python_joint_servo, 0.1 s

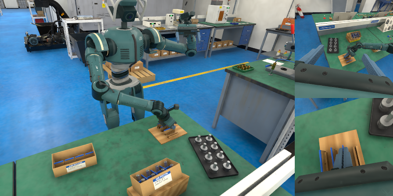R joints 64 23 -84 70 -86 49 -46, 541 -6 43, 8 58 -81, 99 -13 1, 2. L joints 60 57 -7 132 -91 88 22, 398 200 487, 68 -55 -48, -64 -76 -4, 110. Torso joints 487. Base. Camera 1081 -675 726, -66 56 -51, 63 78 4
right.servo_j([1.116, 0.396, -1.473, 1.213, -1.496, 0.862, -0.808])
right.gripper.move(0.002)
left.servo_j([1.053, 0.991, -0.118, 2.310, -1.595, 1.534, 0.378])
left.gripper.move(0.110)
torso.move(0.487)
base.move(0.000, 0.000, 0.000)

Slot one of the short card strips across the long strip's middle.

right.servo_j([1.146, 0.421, -1.471, 1.265, -1.503, 0.879, -0.757])
right.gripper.move(0.000)
